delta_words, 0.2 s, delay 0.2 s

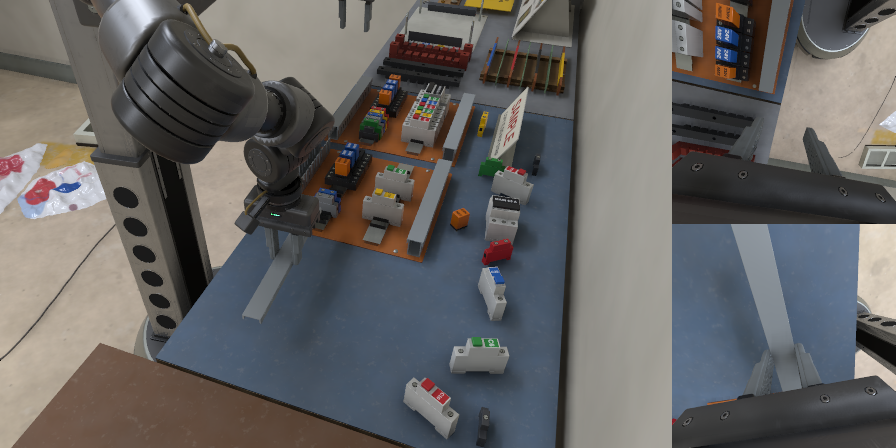R -82 637 649, 0 100 0, -95 0 31, 30. L 54 538 1419, 0 100 0, -94 0 34, 56. Base. Camera 712, 0 66 75, 100 -1 0

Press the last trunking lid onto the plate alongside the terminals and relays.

R right 8 up 2 away 142 cw 1 close 12 L right 1 tipaway 0 B500500500
